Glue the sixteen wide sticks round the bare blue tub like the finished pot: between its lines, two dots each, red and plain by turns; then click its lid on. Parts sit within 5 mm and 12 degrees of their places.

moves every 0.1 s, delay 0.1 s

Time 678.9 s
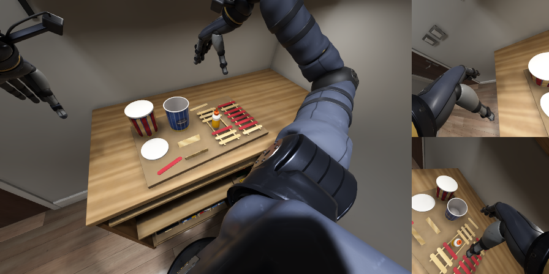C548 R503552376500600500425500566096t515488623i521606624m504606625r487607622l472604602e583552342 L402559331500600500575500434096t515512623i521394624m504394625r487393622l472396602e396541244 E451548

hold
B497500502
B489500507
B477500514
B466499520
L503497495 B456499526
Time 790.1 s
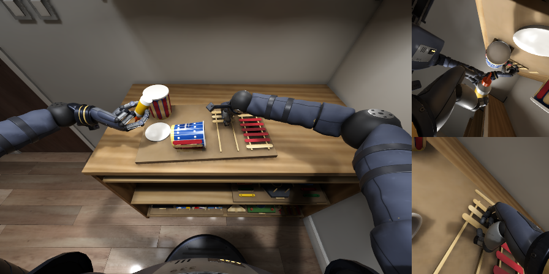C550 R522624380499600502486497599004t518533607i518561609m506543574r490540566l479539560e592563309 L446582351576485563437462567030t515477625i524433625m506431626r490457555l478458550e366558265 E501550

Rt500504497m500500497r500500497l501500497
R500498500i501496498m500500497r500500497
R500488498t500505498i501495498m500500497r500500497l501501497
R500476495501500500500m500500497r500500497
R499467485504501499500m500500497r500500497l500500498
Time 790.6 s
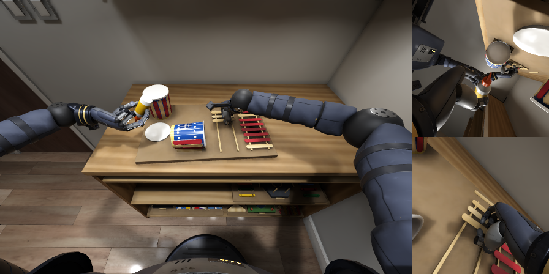C550 R522623379499600502485498599004t517533606i518560608m506543570r490540562l479540556e592562309 L446582351576485563437462567030t515477625i524433625m506431626r490457555l478458550e366558265 E501550

R498465472506501499500t501505498m500500497r500500497l500500498e516484493
R498465465508501500500e516484492
R497467462509500500500m500500497r500501497l500501498e514487492
R494470461509500499500e509487495
R490473460510501499500
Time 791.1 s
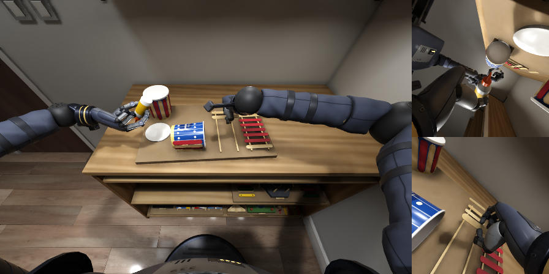C550 R520603363500599517487484598004t518533606i518560608m506543565r490541558l479541552e600555305 L446582351576485563437462567030t515477625i524433625m506431626r490457555l478458550e366558266 E501550

R482479461512502499500m500501498r500501499l500501499
R474487462515502499500
R468496465516501498500
R464502469516501498500m500501499r499501499e453507522
R459506475516502499500e442510522
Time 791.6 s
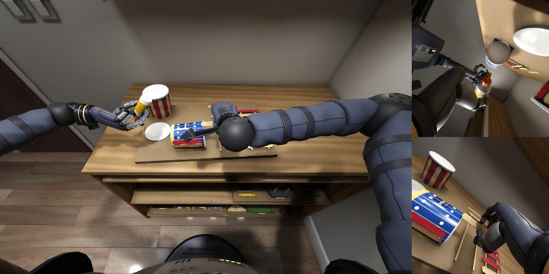C550 R508594344503591542488458590005t518533606i518560608m506544563r490542556l478542551e592553310 L446581351576485563437462567030t515477625i524433625m506431626r490457555l478458550e366558265 E501550

R456510479516502499500e435515518
R455513485515501498500e434518511
R458515491513501499500e442517505
R471516499508501500500e462512501
R486515505504500500500
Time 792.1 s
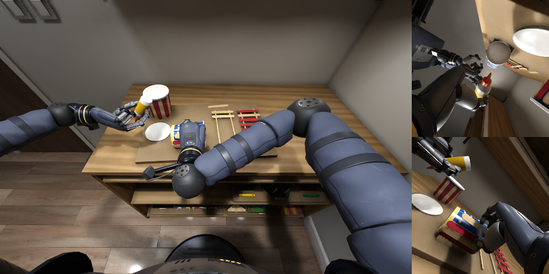C550 R487600337506577564490437577005t518533606i518560608m506545562r490542556l478542551e559561317 L446582351576485563437462567030t515477625i524433625m506431626r490457555l478458550e366558265 E501550

R496509506
R500503502500500500500
hold
hold
hold
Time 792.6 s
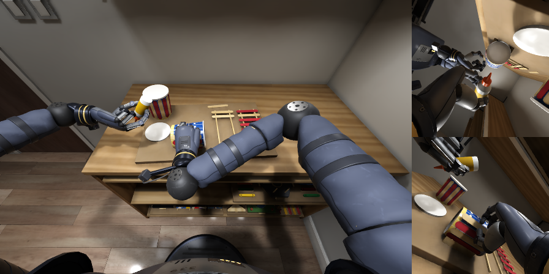C550 R483604338506575566490434575005t518533606i518560608m506545562r490542556l478542551e555563317 L446582351576485563437462567030t515477625i524433625m506431626r490457555l478458550e366558265 E501550

hold
R501503502500498499500
R501505504499497497500
R501504504
R500502503
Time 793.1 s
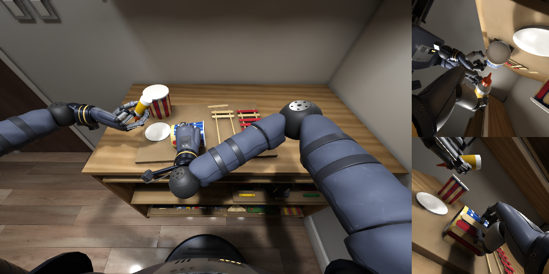C550 R483605339507575566486435575005t518533606i518560608m506545562r490542556l478542551e556563317 L446582351576485563437462567030t515477625i524433625m506431626r490457555l478458550e366558265 E501550

R500502501500499500500
hold
L500500500
Rt500504498i501496498
Rt500501499i500499499
Rt500499500i500501500
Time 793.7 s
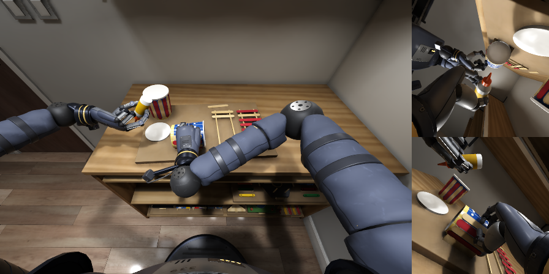C550 R483605340506575566486435575005t518533606i518560608m506545562r490542556l478542551e556563317 L446582351576485563437462567030t515477625i524433625m506431626r490457555l478458550e366558265 E501550

Rt500497500i500502500
Rt500496501i500504501
Rt500497500i499503500
Rt500499500
Ri500501500m500500501r500500501
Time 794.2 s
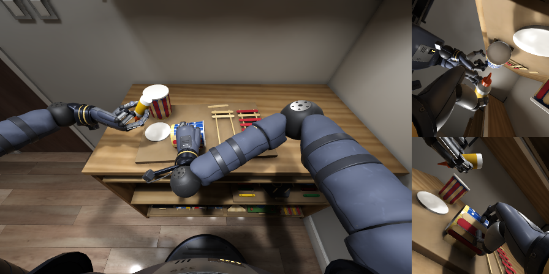C550 R483606340506575566486435575011t518529607i518564608m506545562r490542556l478542551e556563317 L446582351576485563437462567030t515477625i524433625m506431626r490457555l478458550e366558265 E501550

R500499500i500501500
R500498498
R501495495
R504488492498500500500m500499503r500499502l500499502
R509483491495500501500m500498506r500500503l501498503
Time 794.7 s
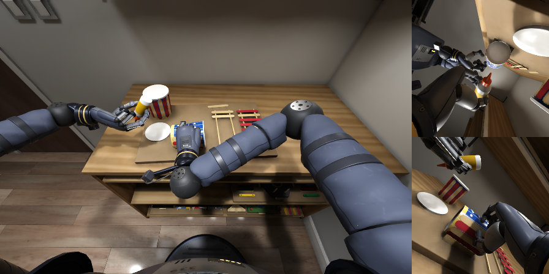C550 R484604338506575566486436575011t518529607i518565608m506545563r490542557l478542551e556563317 L446582351576485563437462567030t515477625i524433625m506431626r490457555l478458550e366558265 E501550

R521484497489500501500m500498507r500499504l501497504e530488500
R532488504484500501500t500501500i500499500m500500508r500499507l501498506e546486497
R539491507482499501500t500503499i501497499m500500504r500499505l500500504e557487492
R541493508482499502500t500501500i500499500m500501503r500499504l500500503e558490486
R545499510484499502500t500502499i500498499m500500501r500500501e561492480
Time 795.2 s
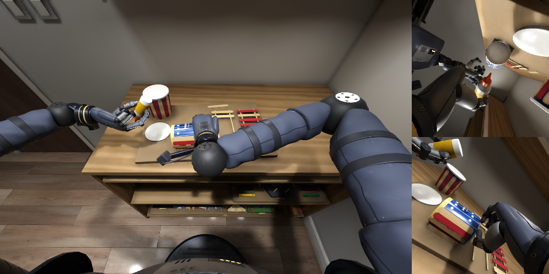C550 R498598338504589545486456589008t518530606i518563607m506543573r490541565l478539558e575557316 L446582351576485563437462568030t515477625i524433625m506431626r490457555l478458550e366558265 E501550

R548506511486499501500t499499500i499500500r500500501
R550511512488500501500t499500500
R550513512490500501500e551499467
R550515512491500501500e546497465
R550515513491500501500
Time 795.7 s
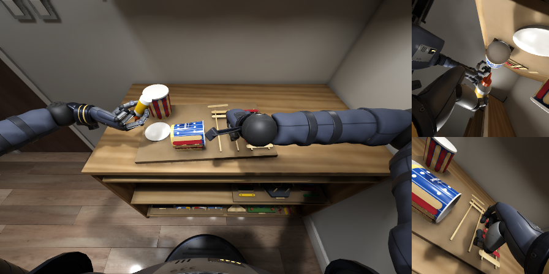C550 R525603343501597522486478597008t517531606i518563607m506543574r490540566l478539559e606555301 L446582351576485563437462567030t515477625i524433625m506431626r490457555l478458550e366558265 E501550

R549515513491499501500
R549516512491499500500
R545521511491500500500
R539526510492500501500
R523527506e507505489
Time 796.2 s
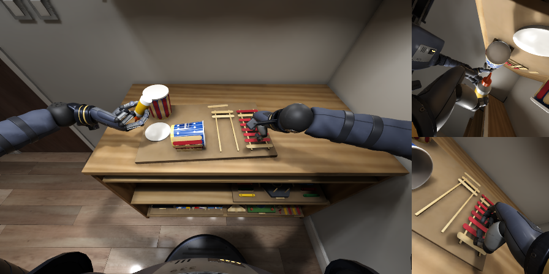C550 R550613349500600505485495599007t517531606i518563607m506543574r490540566l478539559e623555283 L446582351576485563437462567030t515477625i524433625m506431626r490457555l478458550e366558265 E501550

R509524502499500500500e501504498
R501514500e499504501
hold
hold
hold
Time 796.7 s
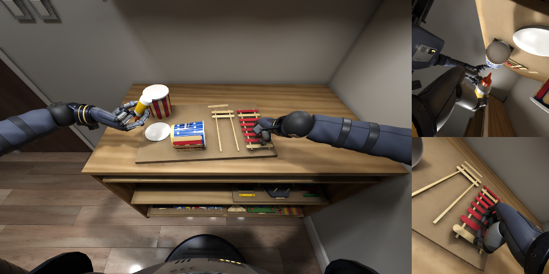C550 R555621350500600503485497599008t517531606i518563607m506543574r490540566l478539559e625557281 L446582351576485563437462567030t515477625i524433625m506431626r490457555l478458550e366558265 E501550

hold
R500505500
R500510500500501500500
R500509499
R500505500
hold
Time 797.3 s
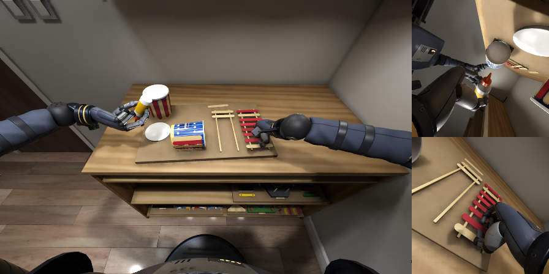C550 R555624350500600503486497599008t517531606i518563607m506543574r490540566l478539559e625559281 L446582351576485563437462567030t515477625i524433625m506431626r490457555l478458550e366558265 E501550

hold
Rt500504500i500496500
Rt500505500
Ri500495500
Rt500499500i500499500
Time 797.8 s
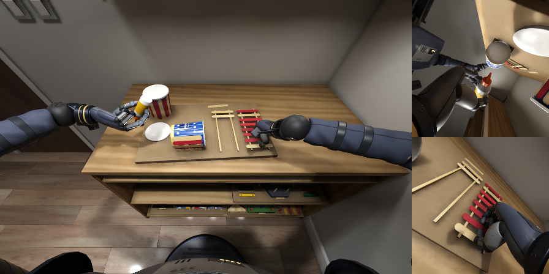C550 R554624350500600503486497599004t517533607i518561608m506543574r490540566l478539559e624559281 L446582351576485563437462567030t515477625i524433625m506431626r490457555l478458550e366558265 E501550

Rt501501498i501497498m500500499r500500499l501501499
Rt501503497i501495497m500500497r500500497l501500497
R500498499i501496498m500500497l501500497
R499487499t500505498i501495498m500500497r500500497l501500497
R496474499m500500497r500500497l501501497
R484465497502500499500m500500497r500500497
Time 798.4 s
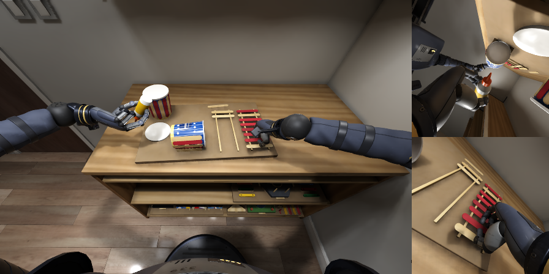C550 R554622350500600503486497599004t518533606i518561608m506543570r490540563l479539556e625558281 L446582351576485563437462567030t515477625i524433625m506431626r490457555l478458550e366558265 E501550

R472463494503501499500m500500497r500500497l500500498
R465463493504501499500m500500497r500501497l500500498e483486523
R463464493505501499500e480484525
R460467493505500499500m500500497r500501498l500501499e477487527
R458471493505500499500e470488530
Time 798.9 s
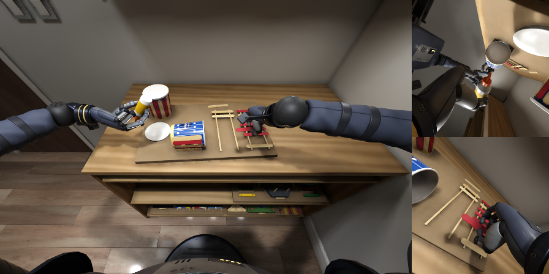C550 R542604348501600508487492599004t517533606i519560608m506543566r490541558l479540553e619551289 L446582351576485563437462567030t515477625i524433625m506431626r490457555l478458550e366558265 E501550

R455479492506501499500e464490532
R451487492508501499500m500501499r499501499l500501499e455494534
R448495493508501498500e450498534
R448501493508501498500e444500531
R449504492509501498500m500501500r500501499e441502526
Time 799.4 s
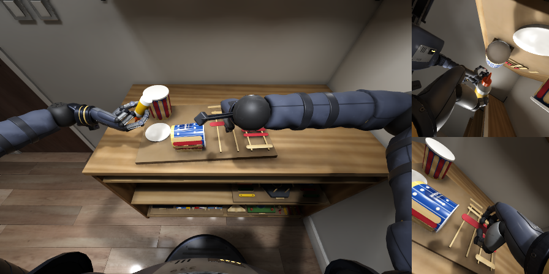C550 R514593344504598522488479597005t517533606i519560608m506544563r490542557l478541551e597548307 L446582351576485563437462567030t515477625i524433625m506431626r490457555l478458550e366558265 E501550

R449504493509501499500e441503521
R449508493508501499500e440507516
R453512493507501499500e444510511
R468516497505501499500e461510506
R484516502503500500500
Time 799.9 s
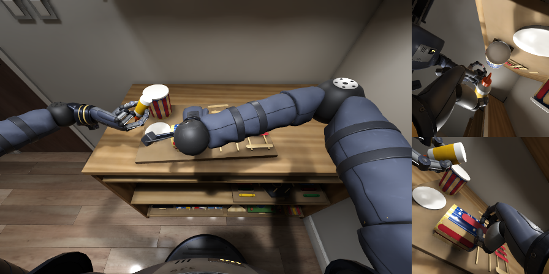C550 R487597341507593536490465593005t517533606i519560608m506545563r490543556l478541551e565550318 L446582351576485563437462567030t515477625i524433625m506431626r490457555l478458550e366558265 E501550

R495511503
hold
hold
hold
hold
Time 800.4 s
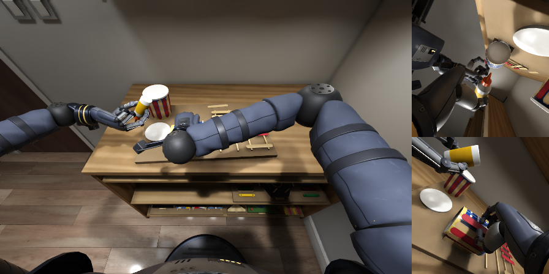C550 R483601342507592538490462592005t517533606i519560608m506545563r490543556l478541551e560553318 L446582351576485563437462567030t515477625i524433625m506431626r490457555l478458550e366558265 E501550

hold
hold
R500503501502500500500
R500505502503500499500
R500505502
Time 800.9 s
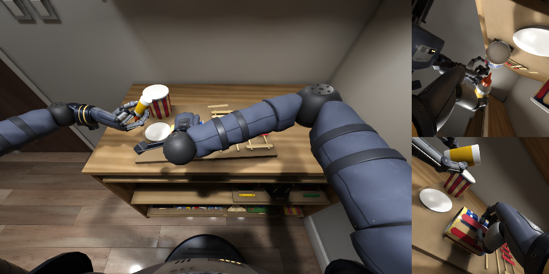C550 R483602342507591540489461591005t517533606i519560608m506545563r490543556l478541551e560553318 L446582351576485563437462567030t515477625i524433625m506431626r490457555l478458550e366558265 E501550

R501504502501500500500
hold
hold
hold
Rt500503499i500496498
Rt500501500i500499500
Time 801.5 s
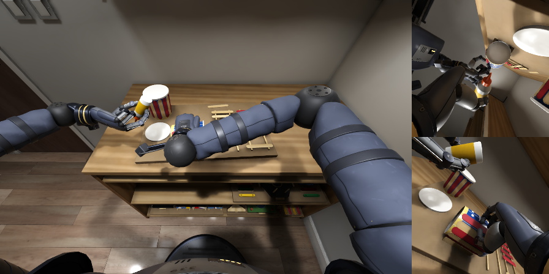C550 R483603343508591541489460591005t517533606i519560608m506545563r490543556l478541551e559554318 L446582351576485563437462567030t515477625i524433625m506431626r490457555l478458550e366558265 E501550

Rt500499500i500501500
Rt500497500i500502500
Rt500496500i500504500
R500500500i500504500m500500501r500500501l500500501
Rt500499500
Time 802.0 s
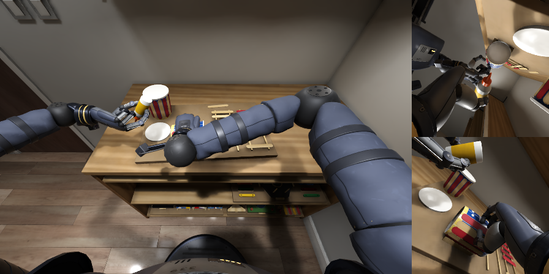C550 R483603343508591541489460591009t517530606i518563608m506545563r490543556l478541551e560554318 L446582351576485563437462567030t515477625i524433625m506431626r490457555l478458550e366558265 E501550

Rm500499505r500499502l500500503
Ri499500500m500498507r500497504l500500503
R500497498m500499507r500498506l501498505
R501494497m500500505r500500504l500499503
R505487495498500500500m500500503r500499503
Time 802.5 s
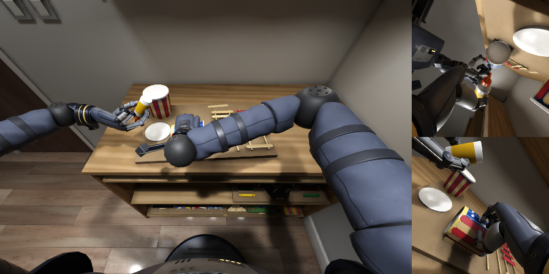C550 R483603343508591541489460591010t517529606i518565608m506543569r490540560l478541554e559554318 L446582351576485563437462567030t515477625i524433625m506431626r490457555l478458550e366558265 E501550

R513481495496500501500i500499500m500500502r500500503l501499503
R529483500492499502500t500503499i500497499r500500502l501499502e538488496 Le500500500
R544489508487498502500t500501500i500499500m500500501r500501502l501499502e557489490
R547497520486498502500t500502499i500498499m500501500r500501500
R541505530488498502500t500499500i500499500m500500501r500500501
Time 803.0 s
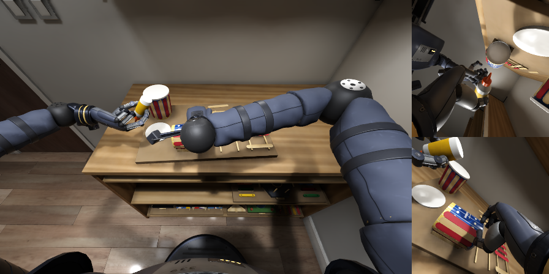C550 R495596342505595530489471595008t517530606i518563608m506543574r490540565l479539559e575549316 L446582351576485563437462567030t515477625i524433625m506431626r490457555l478458550e366558265 E501550

R530512539491499502500t500501500i500498499m500500499r500500499
R522515544493499501500t500500501i500500501m500500501r500500501
R519517546494499501500e511507495
R519518546495500501500i500501500m500500501e504506498
R520518546495500501500e500505500
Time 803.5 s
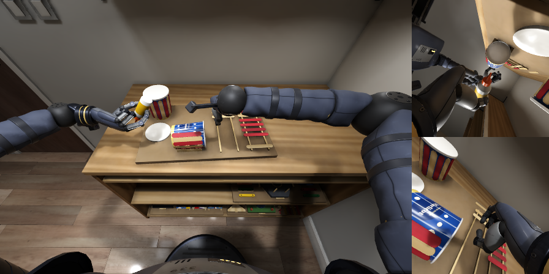C550 R510601360502599514487486598007t517531606i518563608m506543574r490540566l479539559e592553310 L446582351576485563437462567030t515477625i524433625m506431626r490457555l478458550e366558265 E501550

R519519545495499501500
R517523542495499501500
R514528535496500501500
R508529521
R503525508500500500500
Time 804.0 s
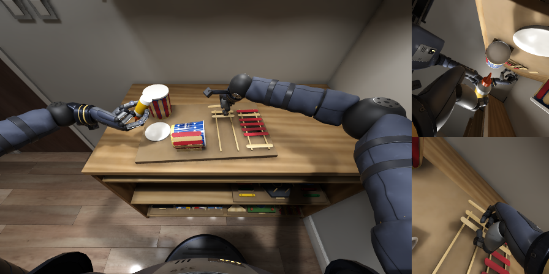C550 R520614385500600503486497599008t517531606i518563608m506543574r490540566l479539560e589557311 L446582351576486563437462567030t515477625i524433625m506431626r490457555l478458550e366558265 E501550

R500515501
hold
hold
hold
hold
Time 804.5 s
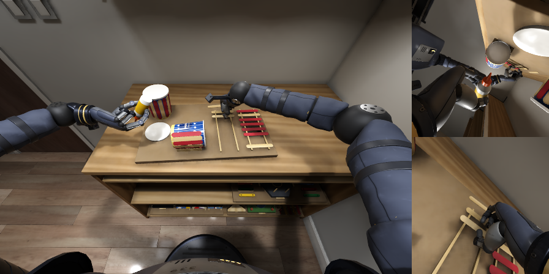C550 R521621387500600503486497599008t517531606i518563608m506543574r490540566l479539560e587561311 L446582351576485563437462567030t515477625i524433625m506431626r490457555l478458550e366558265 E501550

R500506499
R499511499
R500509499e499501500
R500504500
R500501500
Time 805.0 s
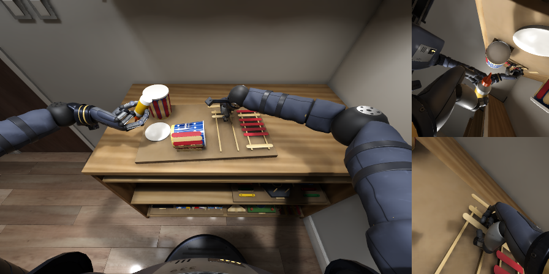C550 R521624387500600503486497599008t517531606i518563608m506543574r490540566l479539560e587563311 L446582351576485563437462567030t515477625i524433625m506431626r490457555l478458550e366558265 E501550

hold
Rt500504500i500496500
Rt500505500i500495500
hold
Rt500499499i500499499r500500499
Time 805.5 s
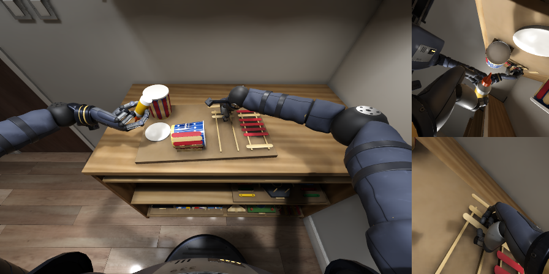C550 R521625387500600503486497599004t517533607i518561608m506543574r490540566l479539560e587563311 L446582351576485563437462567030t515477625i524433625m506431626r490457555l478458550e366558265 E501550

Rt501502498i501497498m500500498r500500498l500501499
Rt501503497i501496497m500500497r500500497l501500497
R500498500i501496498m500500497r500500497l501500497
R500486498t500505498m500500497r500500497l501500497
R500472494m500500497r500500497
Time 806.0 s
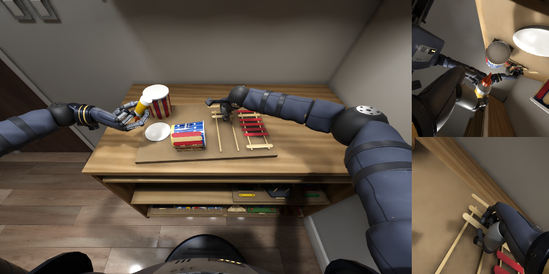C550 R521624387500600503486497599004t518533606i518561607m507543571r490540563l479539557e587563311 L446582351576485563437462567030t515477625i524433625m506431626r490457555l478458550e366558265 E501550

R499463482m500500497r500500497l500500498
R497460469500500499500m500500497r500500497l500500498e515478495
R497460463500501498500e514475495
R495461461m500500497r500501497l500501498
R490465459499501498500
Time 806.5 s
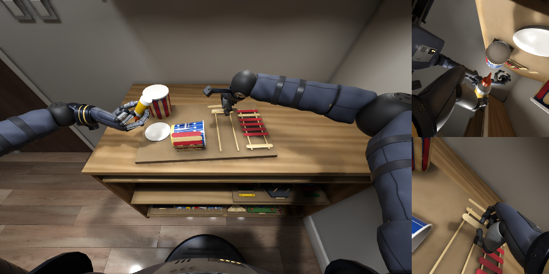C550 R520603374501600504487497599004t518533606i518561607m507543567r490540559l479539554e593552309 L446582351576485563437462568030t515477625i524433625m506431626r490457555l478458550e366558265 E501550

R484470458500501498500m500500497l500501498
R473481459500501497500m500501498r499501499l500501499
R463491462500501497500e470488513
R455499468499501497500e460490516
R451503475500502497500m500501499r500501499l500501499e450496517
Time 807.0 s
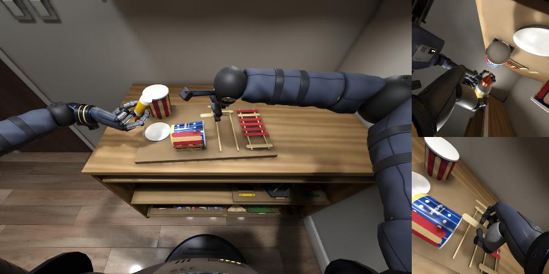C550 R506592352506600505489496599005t518533606i518561607m507544563r490542557l478541551e589545311 L446582351576485563437462567030t515477625i524433625m506431626r490457555l478458550e366558265 E501550

R448507484500502497500e445500515
R450510491500501498500e445503511
R465515496e461507506
R481517499500500499500e479507502
R494511500500500500500e491506501 Le500501501
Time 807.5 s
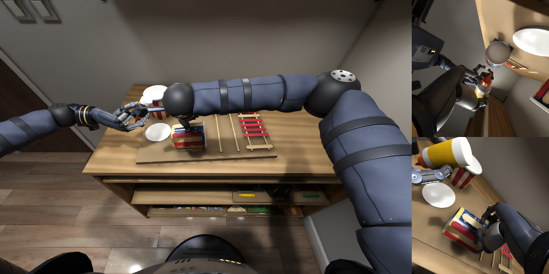C550 R484599346510599504491497600005t518533606i518561607m507545562r490542556l478542551e564545318 L446583351576485563437462567030t515477625i524433625m506431626r490457555l478458550e367558265 E501550

R499503500
hold
hold
hold
R501503501500499500500
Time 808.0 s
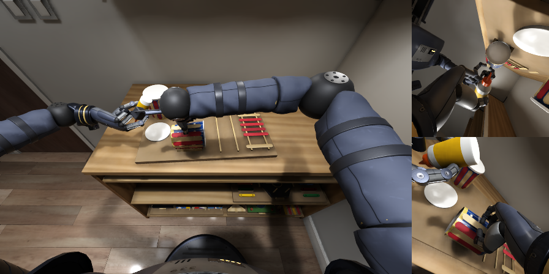C550 R482600346510599504491497600005t518533606i518561607m507545562r490542556l478542551e561546318 L446582351576485563437462567030t515477625i524433625m506431626r490457555l478458550e366558266 E501550

R502507501499498500500
R502507500
R501504500
hold
Rt501503499i500497500m500500501l500500501
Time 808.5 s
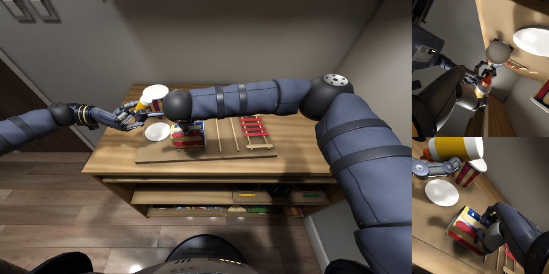C550 R483602346510599504489497599004t518533606i519560607m507545562r490542556l478542551e562548318 L446582351576485563437462567030t515477625i524433625m506431626r490457555l478458550e366558265 E501550

Rm500499502r500500501l501499501
Rl501499502
R500502500i500497499r500500502
hold
hold
R500500500
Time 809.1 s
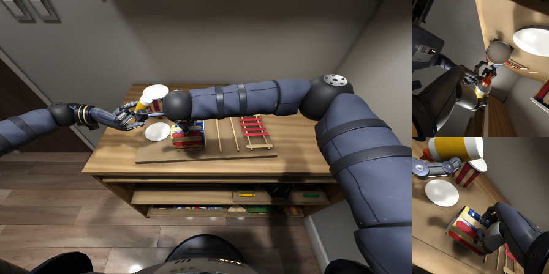C550 R483602346510599504489498599004t518533606i518560607m507544564r490542558l479541553e562548318 L446582351576485563437462567030t515477625i524433625m506431626r490457555l478458550e366558266 E501550

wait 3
Rt500502499i500498499m500500501
Rt500501500i500499500m500500501
Rt500499500i500501500m500500499
Rt500497500i500503500m500500499
Rt500495501i499504500
Rt500497500
Ri500503500
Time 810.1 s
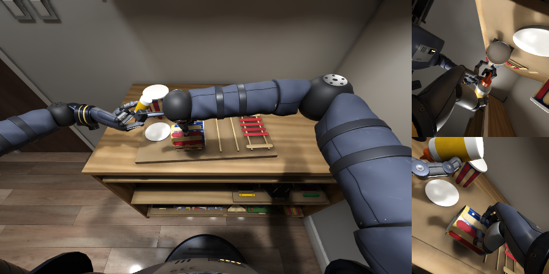C550 R482602346510599503489498599009t518530607i518563607m507544564r490542558l479541553e562548318 L446582351576485563437462567030t515477625i524433625m506431626r490457555l478458550e366558265 E501550

Ri500502500
R501499500
R500497499
R499492500m500500501
R499485501498501501500m500499505r500498503l500499502
